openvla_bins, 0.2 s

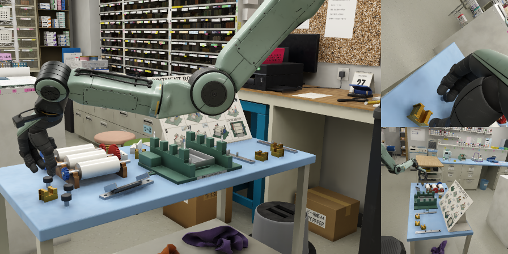R -371 101 1022, 13 92 38, -77 -15 62, 41, tips 19 26 148, 31 86 150, 8 86 150, -14 48 80. Base. Camera 420, 2 -98 -22

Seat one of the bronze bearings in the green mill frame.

128 141 131 128 128 128 90 128 128 128 128 128 128 128 128 128 128 128 128 128 128 128
